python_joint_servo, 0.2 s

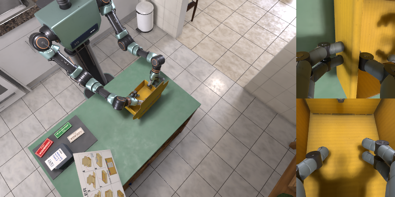R joints 30 -8 67 38 -85 4, 602 -1 48, 13 71 -69, 99 -5 13, 51, tips 0 -35 146, 12 32 147, -12 33 147. L joints 32 -4 74 18 -99 94, 602 121 51, 10 -36 -93, -6 -93 36, 7, tips 0 15 142, 12 -9 142, -12 -10 142. Torso joints 795. Base. Camera 1003 -370 1251, -27 30 -91, 76 65 -1
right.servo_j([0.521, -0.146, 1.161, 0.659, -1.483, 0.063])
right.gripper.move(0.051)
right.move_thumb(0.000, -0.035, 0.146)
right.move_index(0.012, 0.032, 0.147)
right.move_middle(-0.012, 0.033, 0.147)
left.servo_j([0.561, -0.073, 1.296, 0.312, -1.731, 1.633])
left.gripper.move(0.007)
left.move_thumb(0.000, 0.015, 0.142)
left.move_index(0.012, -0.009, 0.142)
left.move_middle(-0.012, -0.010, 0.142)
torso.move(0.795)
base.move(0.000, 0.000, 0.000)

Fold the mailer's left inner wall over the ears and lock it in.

right.servo_j([0.509, -0.130, 1.111, 0.790, -1.424, -0.005])
right.gripper.move(0.050)
right.move_thumb(0.000, -0.034, 0.146)
right.move_index(0.012, 0.032, 0.146)
left.servo_j([0.552, -0.097, 1.288, 0.306, -1.715, 1.649])
left.gripper.move(0.000)
left.move_thumb(0.000, -0.008, 0.130)
left.move_index(0.012, 0.005, 0.136)
left.move_middle(-0.012, 0.004, 0.137)
